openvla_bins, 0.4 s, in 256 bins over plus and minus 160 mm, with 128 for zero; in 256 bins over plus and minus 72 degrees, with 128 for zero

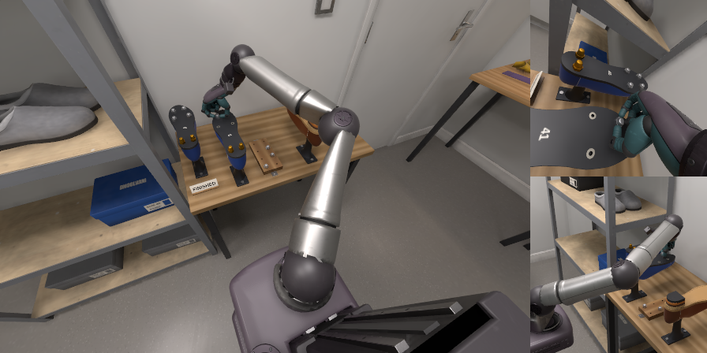R -179 -222 748, 0 61 80, -100 -8 6, 7, tips 17 31 106, 18 63 108, 6 43 73, -10 40 65, -21 39 59. Base. Camera 626, 0 -61 -79

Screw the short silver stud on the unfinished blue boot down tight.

128 127 128 128 131 132 22 128 126 128 128 126 128 128 128 128 128 128 128 128 128 128 128 128 128
